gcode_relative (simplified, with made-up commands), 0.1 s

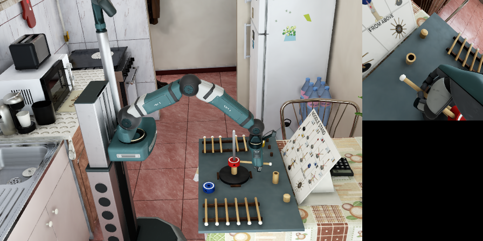R 664 9 81, 2 60 -80, -3 -80 -60, 0, tips 19 35 107, 19 54 107, 7 46 62. Base. Camera 531 -1474 1192, -13 86 -50, 99 11 -8

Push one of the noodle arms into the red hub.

G91 G1 X-1.7 Y0.2 Z2.4
M100 (thumb) 0.0 2.2 -1.6
M100 (index) 0.1 -1.5 -2.0
